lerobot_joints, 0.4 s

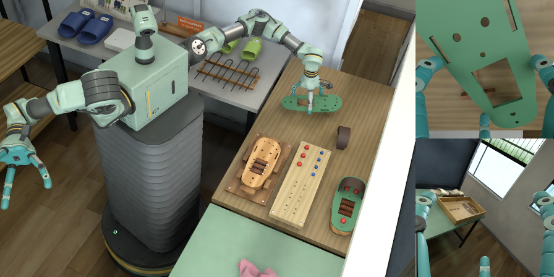R joints 145 15 64 137 70 135 94, 206 -620 1342, 77 -63 -7, -64 -77 -1, 142, tips 0 -82 147, 71 41 147, -71 41 147. L joints 47 86 -58 87 -124 89 -76, 383 626 884, 7 9 -99, 61 -79 -3, 130, tips 0 78 147, 62 -36 148, -60 -35 148. Torso joints 375. Base. Camera 964 -829 2268, -41 52 -75, 76 65 4
{"right_j1.pos": 145.0, "right_j2.pos": 15.0, "right_j3.pos": 63.6, "right_j4.pos": 137.2, "right_j5.pos": 69.6, "right_j6.pos": 135.4, "right_j7.pos": 94.3, "right_grip.pos": 100, "right_thumb_x.pos": 0.0, "right_thumb_y.pos": -81.8, "right_thumb_z.pos": 146.7, "right_index_x.pos": 70.7, "right_index_y.pos": 40.8, "right_index_z.pos": 146.7, "right_middle_x.pos": -70.7, "right_middle_y.pos": 40.8, "right_middle_z.pos": 146.7, "left_j1.pos": 46.8, "left_j2.pos": 85.6, "left_j3.pos": -57.7, "left_j4.pos": 87.3, "left_j5.pos": -124.2, "left_j6.pos": 89.3, "left_j7.pos": -76.2, "left_grip.pos": 92, "left_thumb_x.pos": 0.0, "left_thumb_y.pos": 77.5, "left_thumb_z.pos": 146.5, "left_index_x.pos": 62.2, "left_index_y.pos": -36.0, "left_index_z.pos": 147.7, "left_middle_x.pos": -60.3, "left_middle_y.pos": -35.1, "left_middle_z.pos": 148.3, "t1.pos": 375.1, "forward.pos": 0.0, "left.pos": 0.0, "turn_left.pos": 0.0}

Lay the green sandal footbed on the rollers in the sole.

{"right_j1.pos": 144.9, "right_j2.pos": 14.9, "right_j3.pos": 63.6, "right_j4.pos": 137.2, "right_j5.pos": 69.6, "right_j6.pos": 135.4, "right_j7.pos": 94.3, "right_grip.pos": 100, "right_thumb_x.pos": 0.0, "right_thumb_y.pos": -81.8, "right_thumb_z.pos": 146.7, "right_index_x.pos": 70.7, "right_index_y.pos": 40.8, "right_index_z.pos": 146.8, "right_middle_x.pos": -70.7, "right_middle_y.pos": 40.8, "right_middle_z.pos": 146.8, "left_j1.pos": 45.4, "left_j2.pos": 87.3, "left_j3.pos": -56.2, "left_j4.pos": 113.4, "left_j5.pos": -136.8, "left_j6.pos": 89.4, "left_j7.pos": -33.4, "left_grip.pos": 81, "left_thumb_x.pos": 0.0, "left_thumb_y.pos": 70.8, "left_thumb_z.pos": 148.2, "left_index_x.pos": 60.8, "left_index_y.pos": -30.3, "left_index_z.pos": 148.6, "left_middle_x.pos": -59.8, "left_middle_y.pos": -30.6, "left_middle_z.pos": 148.9, "t1.pos": 375.1, "forward.pos": 0.0, "left.pos": 0.0, "turn_left.pos": 0.0}
